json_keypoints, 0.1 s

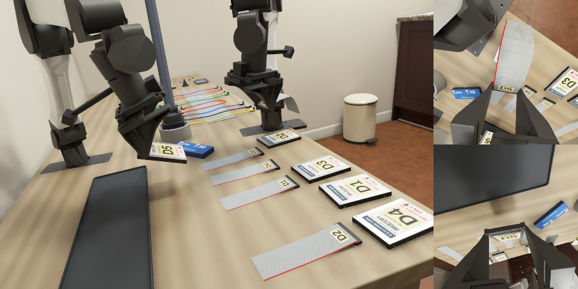R 322 -43 897, -14 29 -95, -99 -13 11, 69. L 193 252 899, -8 -12 -99, 88 45 -13, 47. Camera 876 78 1104, -92 5 -39, 11 98 -15
{"right": {"points": [339.3, -77.9, 1010.2, 365.9, -37.6, 891.6, 278.2, -49.2, 901.5]}, "left": {"points": [202.7, 265.9, 1017.4, 222.0, 266.6, 894.4, 163.1, 236.7, 903.0]}}

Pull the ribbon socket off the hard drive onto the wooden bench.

{"right": {"points": [337.8, -78.5, 1010.3, 358.7, -39.9, 891.9, 280.9, -50.3, 901.1]}, "left": {"points": [201.7, 266.9, 1017.9, 215.7, 266.5, 895.5, 165.8, 241.0, 902.9]}}
